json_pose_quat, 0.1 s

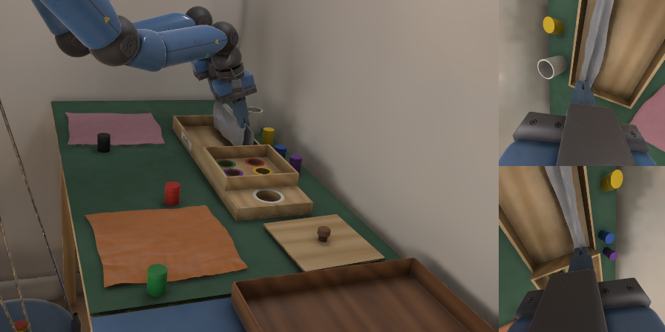R 639 94 102, 34 1 -94, 94 3 34, 2. L 634 294 105, 34 1 -94, -94 -2 -34, 2. Base. Camera 163 -1177 563, 34 85 -39, 94 -33 11
{"right": {"position": [0.639, 0.094, 0.102], "rotation": [0.118, 0.687, 0.706, 0.124], "gripper": 0.002}, "left": {"position": [0.634, 0.294, 0.105], "rotation": [0.125, -0.705, 0.687, -0.122], "gripper": 0.002}, "base": [0.000, 0.000, 0.000]}

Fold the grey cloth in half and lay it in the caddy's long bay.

{"right": {"position": [0.625, 0.093, 0.091]}, "left": {"position": [0.620, 0.294, 0.093], "rotation": [0.125, -0.706, 0.687, -0.122], "gripper": 0.000}}
